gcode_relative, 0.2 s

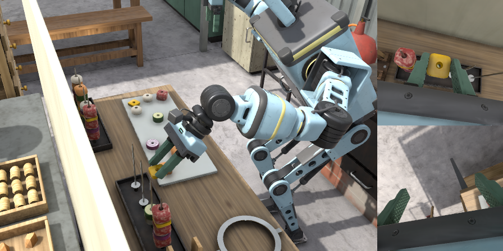R 363 -231 237, 0 0 -100, 0 100 0, 110. L 693 565 214, 69 15 -71, 22 -98 1, 36. Base. Camera 770 1260 848, -17 -79 -59, -98 20 2

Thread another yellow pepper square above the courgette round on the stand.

T2 G91 G1 X12.8 Y2.4 Z-2.6 A0.0 B0.0 C0.0 S34.7
